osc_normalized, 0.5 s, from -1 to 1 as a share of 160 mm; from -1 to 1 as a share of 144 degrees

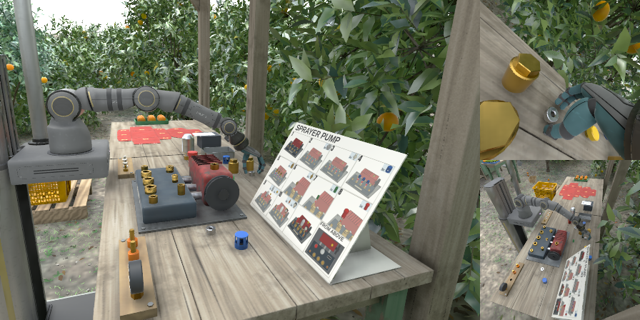R 721 -74 23, 0 0 -100, 99 -17 0, 41, tips 13 12 105, 20 66 105, 5 66 105. Base. Camera 227 -1216 412, 35 90 -27, 94 -35 3

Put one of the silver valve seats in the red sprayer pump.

[0.002, 0.008, -0.005, 0.000, 0.000, 0.000, 0.06, 0.003, 0.024, 0.003, 0.000, -0.019, 0.001, 0.000, -0.014, 0.000, 0.000, 0.000, 0.000]
